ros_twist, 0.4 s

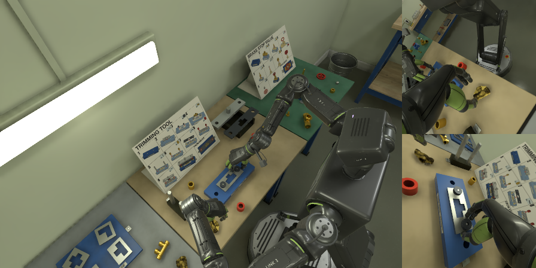R 424 27 59, -1 -2 -100, 74 67 -2, 36, tips 15 21 124, 24 72 125, 6 72 125, -10 40 65, -22 39 59. L 370 308 91, 8 12 -99, 53 84 14, 43, tips 15 -18 124, 24 -75 125, 6 -76 125, -10 -40 66, -21 -39 59. Base. Camera 167 585 1143, 39 -47 -79, -81 -58 -6

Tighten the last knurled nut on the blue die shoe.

right_twist: {linear: {x: 0.000, y: 0.001, z: 0.000}, angular: {x: 0.02, y: 0.01, z: 1.11}}
right_gripper: {position: 0.036}
right_thumb: {thumb_x: 0.000, thumb_y: 0.000, thumb_z: 0.000}
right_index: {index_x: 0.000, index_y: 0.000, index_z: 0.000}
right_middle: {middle_x: 0.000, middle_y: 0.000, middle_z: 0.000}
right_ring: {ring_x: 0.000, ring_y: 0.000, ring_z: 0.000}
right_little: {little_x: 0.000, little_y: 0.000, little_z: 0.000}
left_twist: {linear: {x: 0.000, y: 0.001, z: 0.000}, angular: {x: 0.00, y: 0.00, z: 0.00}}
left_gripper: {position: 0.043}
left_thumb: {thumb_x: 0.000, thumb_y: 0.000, thumb_z: 0.000}
left_index: {index_x: 0.000, index_y: 0.000, index_z: 0.000}
left_middle: {middle_x: 0.000, middle_y: 0.000, middle_z: 0.000}
left_ring: {ring_x: 0.000, ring_y: 0.000, ring_z: 0.000}
left_little: {little_x: 0.000, little_y: 0.000, little_z: 0.000}
cmd_vel: {linear: {x: 0.000, y: 0.000}, angular: {z: 0.000}}
